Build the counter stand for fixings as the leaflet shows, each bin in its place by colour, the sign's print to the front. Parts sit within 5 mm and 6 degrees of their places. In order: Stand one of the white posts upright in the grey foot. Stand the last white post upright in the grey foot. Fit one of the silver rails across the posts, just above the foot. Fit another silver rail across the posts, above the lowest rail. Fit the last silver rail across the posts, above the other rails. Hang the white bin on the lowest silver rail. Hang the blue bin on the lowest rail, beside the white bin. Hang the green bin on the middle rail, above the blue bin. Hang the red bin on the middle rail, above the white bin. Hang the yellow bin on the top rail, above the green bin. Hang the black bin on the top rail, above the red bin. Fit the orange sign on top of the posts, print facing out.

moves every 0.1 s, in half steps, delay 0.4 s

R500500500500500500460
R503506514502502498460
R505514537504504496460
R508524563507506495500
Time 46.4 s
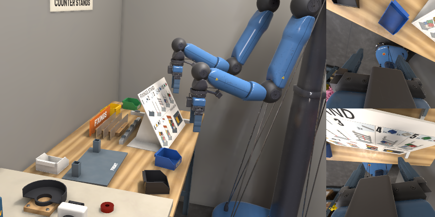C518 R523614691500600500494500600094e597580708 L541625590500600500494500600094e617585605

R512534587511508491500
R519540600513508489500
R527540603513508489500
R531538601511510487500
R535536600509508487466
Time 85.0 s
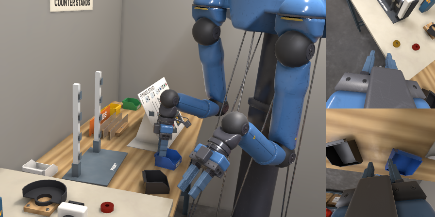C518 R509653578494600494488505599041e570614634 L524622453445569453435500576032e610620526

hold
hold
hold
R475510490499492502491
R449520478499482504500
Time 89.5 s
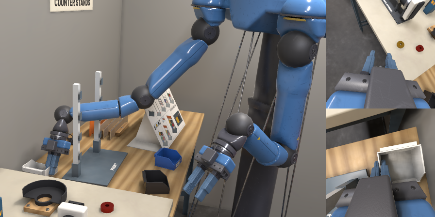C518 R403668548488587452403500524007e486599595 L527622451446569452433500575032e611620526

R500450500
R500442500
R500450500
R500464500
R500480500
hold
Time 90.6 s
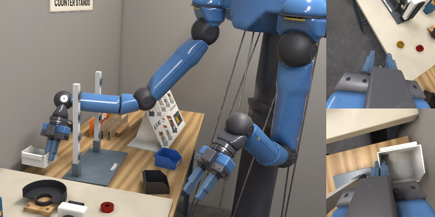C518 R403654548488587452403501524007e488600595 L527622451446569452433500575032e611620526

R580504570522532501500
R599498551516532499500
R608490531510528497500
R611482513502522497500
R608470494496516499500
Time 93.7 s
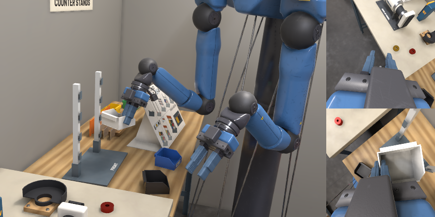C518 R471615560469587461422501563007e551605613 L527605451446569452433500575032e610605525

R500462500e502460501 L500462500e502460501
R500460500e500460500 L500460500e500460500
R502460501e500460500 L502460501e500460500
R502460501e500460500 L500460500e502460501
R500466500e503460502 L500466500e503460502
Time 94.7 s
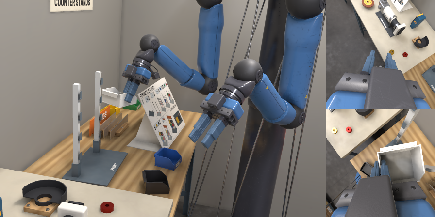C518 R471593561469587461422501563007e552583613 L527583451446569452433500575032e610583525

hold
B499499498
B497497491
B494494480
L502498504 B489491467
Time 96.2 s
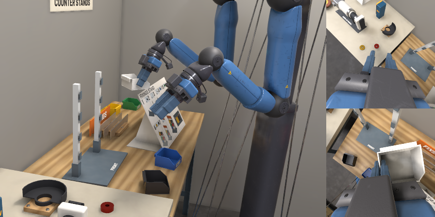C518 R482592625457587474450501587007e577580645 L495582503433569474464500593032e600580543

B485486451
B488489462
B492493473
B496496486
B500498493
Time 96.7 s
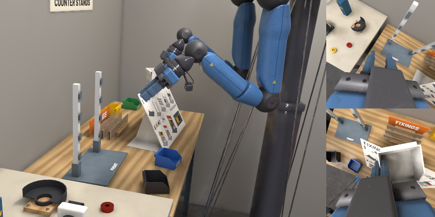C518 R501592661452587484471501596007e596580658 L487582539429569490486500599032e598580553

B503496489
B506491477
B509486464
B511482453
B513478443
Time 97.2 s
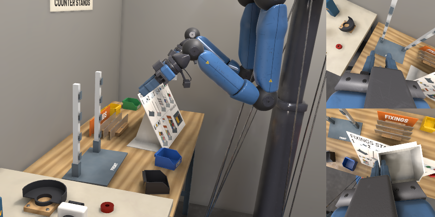C518 R509592672451587489479500598007e605580663 L484582552428569496494500600032e596580558

B515475436
B516473430
B516472427
B516472426
B516473428
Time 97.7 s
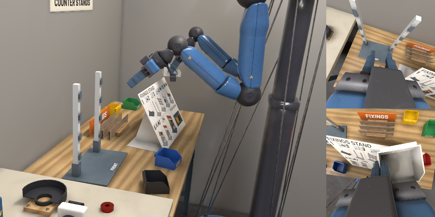C518 R515592698450587497495501600007e608580671 L472582584428569508511500599032e585580569

B516474431
B514476436
B513479444
B511483454
B508487464
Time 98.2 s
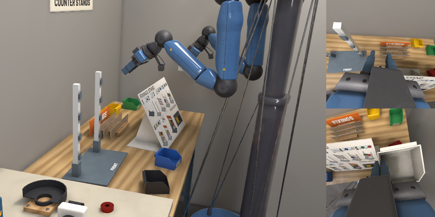C518 R540592741452587512526501597007e621580689 L463582645434569529541500591032e566580600

B505491476
B503496489
hold
hold
hold
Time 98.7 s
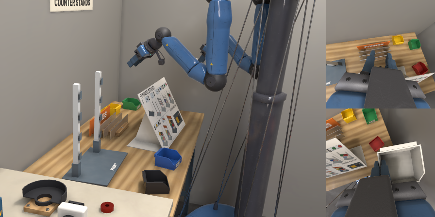C518 R558592761454587520541501591007e630580695 L467582679440570539555500584032e560580617

hold
hold
L498526507489512496490
L492560509477526491500
L485588510469536487500
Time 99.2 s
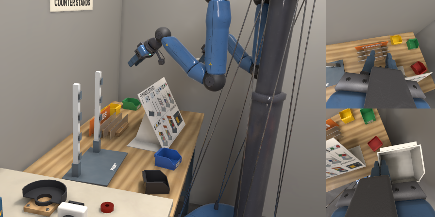C518 R558592760455587520541501591007e630580695 L466582679440569540555500583032e560580617

L482610512460546483500
L481618511456550482500
L482618510453552481500
L483616511453552481500
L482614510455550483500
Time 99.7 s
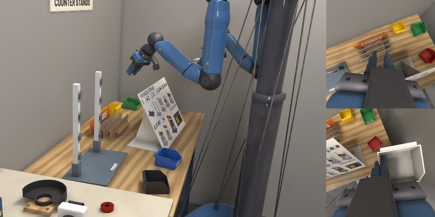C518 R559592761454587520541501591007e630580695 L465597681454581537573510568022e556580620

L482610507456550482500
L482606507459548482500
L483594504463542487500
L485582504467536488500
L490560503475528489500
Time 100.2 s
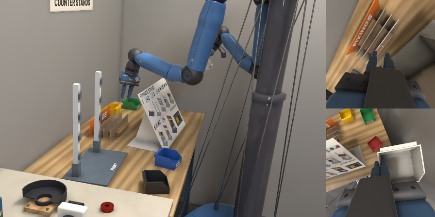C518 R558592761454587520542501591007e630580695 L459630684484598512597514519022e537579632

L494538499484518493500
L499520498490508498500
hold
L502500499
hold
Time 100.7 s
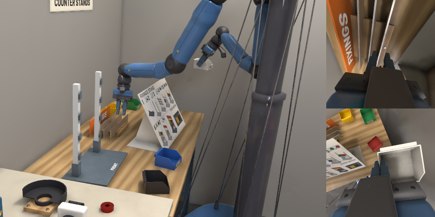C518 R558592761455587520542501591007e630580695 L454653686496599484598501481022e517569649

hold
hold
L501520494502502499500
L498540488
L498544488
L496540493
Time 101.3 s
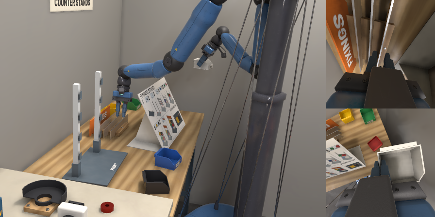C518 R558592761454587520541501591007e630580695 L454654686496598483598500480022e516569650

L498534494
L498524494
L500512497
hold
hold
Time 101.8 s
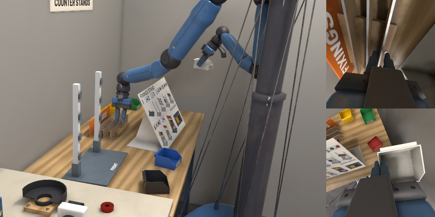C518 R558592761454587520541501591007e630580695 L454663683497599483598500479022e512566652

L502500499500500500478
hold
hold
hold
hold
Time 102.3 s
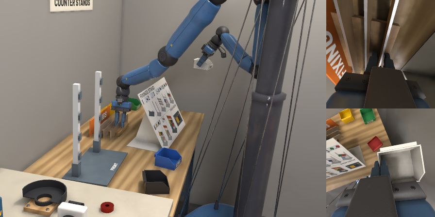C518 R558592761454587520541501591007e630580695 L454667683496599483598500479022e510564653

hold
L500498500
L499488498
L500474500
L500460500
L500448500
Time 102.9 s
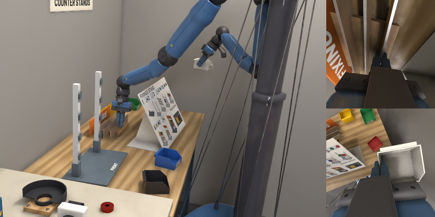C518 R558592761454587520541501591007e630580695 L454667683497599483598500479007e510564653

L500448500
L500458500
L500478500
L500492500
hold
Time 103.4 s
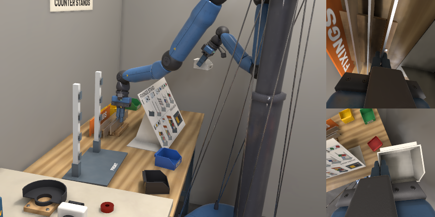C518 R558592761454587520541501591007e630580695 L454657683496599483598500479007e516569648

hold
L480486491501496502500
L454468479502492506500
L431454461502490506500
L420448444501486507500
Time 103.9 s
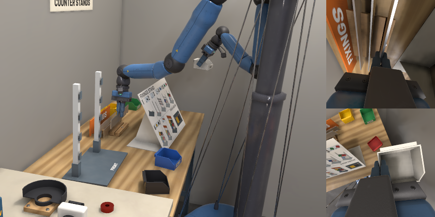C518 R558592761455587520541501591007e630580695 L454653683497599483598500479007e517570648

L417444431499484508500
L421444423496484508500
L427444418496484508500
L433444413496482508500
L440444409496482508500
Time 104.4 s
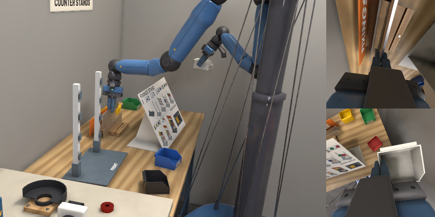C518 R558592761454587520541501591007e630580695 L438642673493599484599505489007e510567644

L443444407496484508500
L450446402495482507500
L456448396495480507500
L464450394495480507500
L476454390494476505500
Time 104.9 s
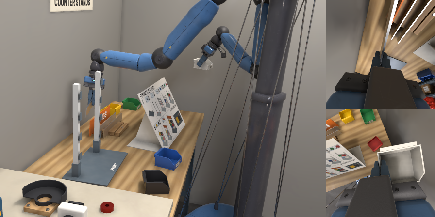C518 R558592761454587520541501591007e630580695 L418627648489597480599513505007e501564637

L494464386497466503500
L512478386500456500500
L525492396501446502500
L534500409503438500500
L537508425505436503500
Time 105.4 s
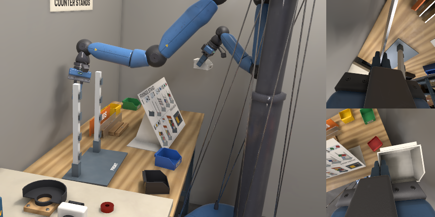C518 R558592761454587520541501591007e630580695 L409615622488596474596518522007e496561629

L536510439507436505500
L541516453507436502500
L546522462508436501500
L553528469507434499500
L556534477507434496500
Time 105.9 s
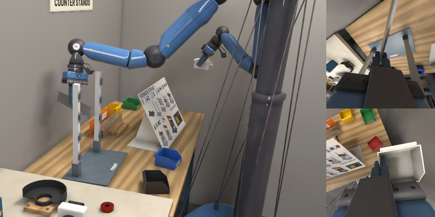C518 R558592761454587520541501591007e630580695 L416614593502597475566518573007e495561616

L565540488508436491500
L571546495507436486500
L575548503506436485500
L577550509504438483500
L577548511502438480500
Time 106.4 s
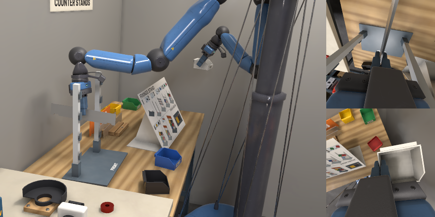C518 R558592761454587520541501591007e630580695 L431621584515598488510511599007e500563610

L571544511499436480500
L560538510497436484500
L545534504495438488500
L510524490490440500500
L474512475485440513500
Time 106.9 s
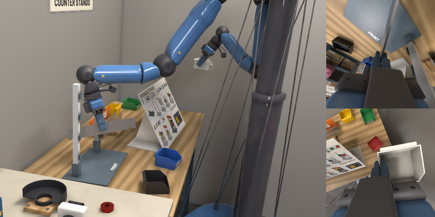C518 R558592761454587520541501591007e630580695 L451635586533594507452511587007e507568607

L442498470485444523500
L423490476487450529500
L429486489492460525500
L446486501497472518500
L471490503499486511500
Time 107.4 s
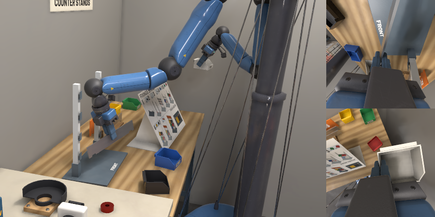C518 R558592761454587520541501591007e630580695 L455642583525595518411515544007e511569604

L491496502
hold
L502498499500500500500
L499498498
L490502500500496500500
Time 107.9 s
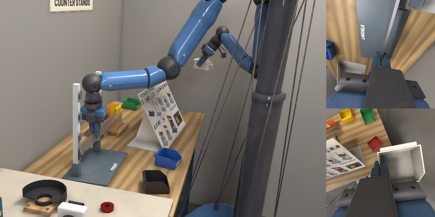C518 R558592761455587520542501591007e630580695 L440640581503598517402500517007e510568604

L478502502497496500500
L476502502497498500500
L481504503
L490508500
L500514500
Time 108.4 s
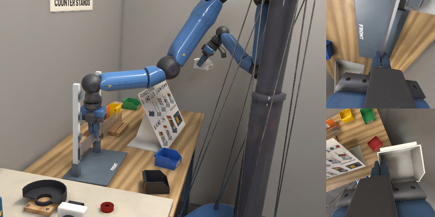C518 R558592761454587520541501591007e630580695 L438640581503599516401500516007e508567603

L502518499
L502520499
L500524500
L501524502
L501514502
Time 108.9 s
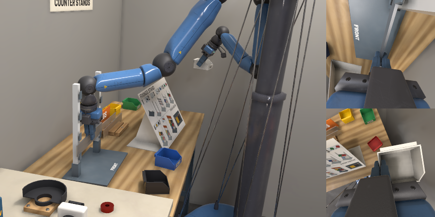C518 R558592761454587520541501591007e630580695 L435644581503599516401500515007e505565602

L500504500
hold
hold
L499500498
hold
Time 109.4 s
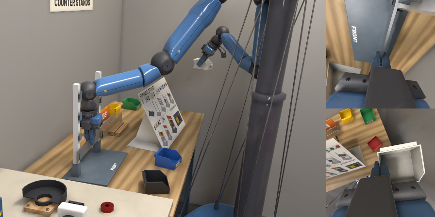C518 R558592761454587520541501591007e630580695 L435648582503599516401500515007e503564602

hold
L500500500
L500498500
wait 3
L500498500500500500512
L500500500
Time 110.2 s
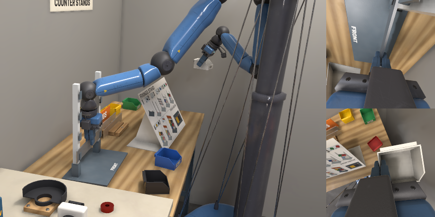C518 R558592761454587520541501591007e630580695 L435648581503599516401500515007e503564602

hold
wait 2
L500484497
L501460492
L506448485497502500500
L515448480493508498503
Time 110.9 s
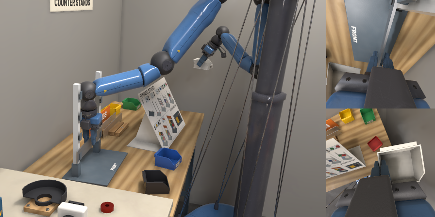C518 R558592761454587520541501591007e630580695 L435648582503599516401500515019e503564602

L533468478489516493500
L561496476484522487500
L578526497484522484500
L585552531489518483500
L580564559496510485500
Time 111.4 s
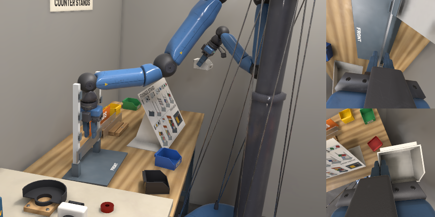C518 R558592761454587520542501591007e630580695 L437637578504599512402502520019e508567603

L571564576500504490500
L564560587501500494500
L559554594
L537538602503498503500
L508520610503498510500
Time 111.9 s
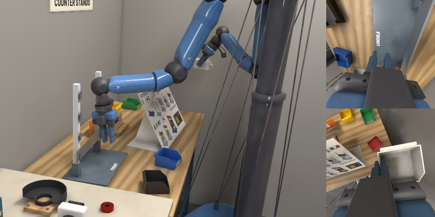C518 R558592761455587520542501591007e630580695 L458648585518598501407517533022e523575612

L472498607503500519500
L439474595504500523500
L418462589506498523500
L410462585507496521500
L419472593509494514500
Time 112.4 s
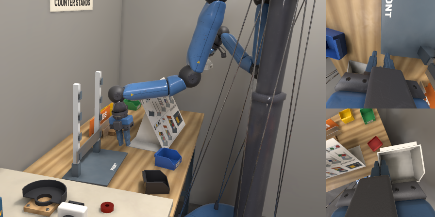C518 R558592761454587520542501591007e630580695 L468659613515599502407514533022e536579621

L433484605512492508500
L455498615511492504500
L475508620510494497500
L491512621509494492500
L503512620509492492500
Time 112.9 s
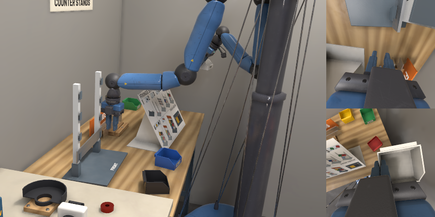C518 R558592761455587520542501591007e630580695 L447651638498600507405496530022e525576626

L509510602506492492500
L510506575505494493500
L507504543
L504502515
L501498502
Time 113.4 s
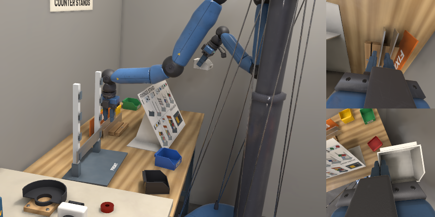C518 R558592761455587520542501591007e630580695 L443653671501599515403498523022e513571637

hold
hold
L501512502
L501532504500498497500
L502542506
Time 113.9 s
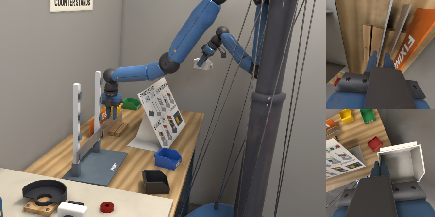C518 R558592761454587520541501591007e630580695 L444654679503599517402499521022e511569640

L501542507
L501536504
L501526504
L503516503
hold
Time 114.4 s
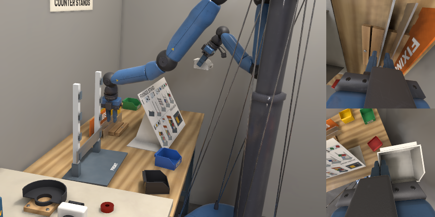C518 R558592761454587520542501591007e630580695 L444660680504598517402501520022e508567642

hold
L499498498500500500477
hold
L500500500
hold
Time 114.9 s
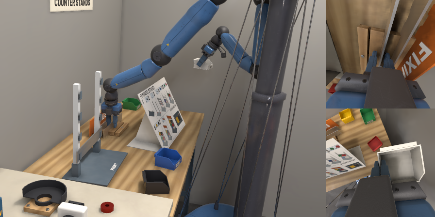C518 R558592761454587520541501591007e630580695 L444666681504598517402501520022e502562645

hold
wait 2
L500492500
L500480500
L500466500
L500452500
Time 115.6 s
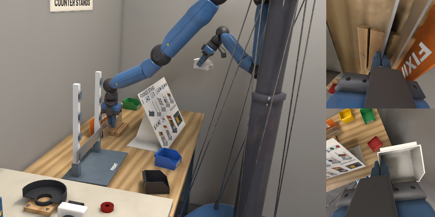C518 R558592761454587520541501591007e630580695 L444667681504598517402501520007e502562645

L502448499
L502452499
L502468499
L500488500
hold
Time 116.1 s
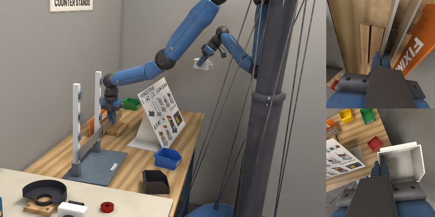C518 R558592761455587520541501591007e630580695 L444658681504598517402500520007e510568641

hold
L501498494
L503494472502496499500
L504492442503492497500
L509488414503490497500
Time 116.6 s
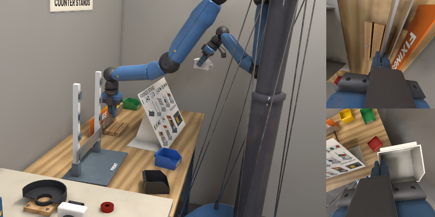C518 R558592761454587520541501591007e630580695 L444653681504598517402501520007e511569640

L517484392503488495500
L528486383503488495500
L538490386502490496500
L552502390499496496500
L561514395498500494500
